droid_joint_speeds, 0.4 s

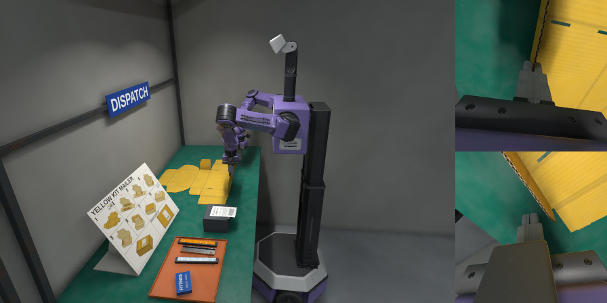R joints 97 53 56 133 -84 -79 39, 334 -169 73, 0 0 -100, 90 -43 0, 0. L joints 110 19 48 118 -73 -59 18, 364 59 69, 1 0 -100, 100 0 1, 3. Torso joints 797. Base. Camera 163 1462 797, 14 -91 -38, -99 -14 -3

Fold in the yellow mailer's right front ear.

[-0.04, -0.30, 0.13, -0.51, 0.26, 0.06, -0.99, 0.95, 0.00, 0.00, 0.00, 0.01, 0.00, 0.00, 0.01, 1.00, -0.001, 0.000, 0.000, 0.000]
